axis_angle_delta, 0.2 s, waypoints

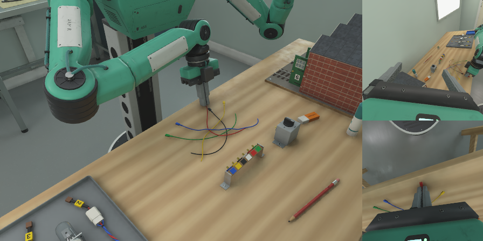R 420 -58 874, 25 -2 -97, 7 100 0, 3. L 492 252 1203, 68 -68 -28, -72 -55 -42, 110. Camera 929 -536 1377, -61 46 -64, 62 78 -3

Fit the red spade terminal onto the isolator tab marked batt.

right position: 0.1 0.1 0.3; rotation: 0.93 0.32 0.17 0.7; gripper: 0.0
left position: 0.0 0.0 0.0; rotation: 0.60 -0.80 0.02 0.1
